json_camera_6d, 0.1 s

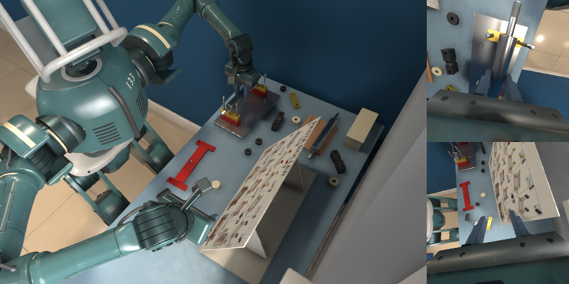R -25 157 727, 33 8 94, 84 44 -33, 50. L 103 -177 1184, 7 60 80, -78 -46 42, 29. Base. Camera 950, -7 -60 -80
{"right": {"position": [-0.025, 0.157, 0.727], "rotation": [0.437, -0.896, -0.075, 0.836, 0.435, -0.334], "gripper": 0.050}, "left": {"position": [0.103, -0.177, 1.184], "rotation": [-0.616, 0.654, -0.439, -0.784, -0.459, 0.417], "gripper": 0.029}, "base": [0.000, 0.000, 0.000]}

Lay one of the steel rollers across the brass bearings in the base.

{"right": {"position": [-0.025, 0.157, 0.727], "rotation": [0.436, -0.897, -0.075, 0.836, 0.435, -0.335], "gripper": 0.050}, "left": {"position": [0.104, -0.173, 1.189], "rotation": [-0.616, 0.654, -0.439, -0.784, -0.457, 0.419], "gripper": 0.019}, "base": [0.000, 0.000, 0.000]}
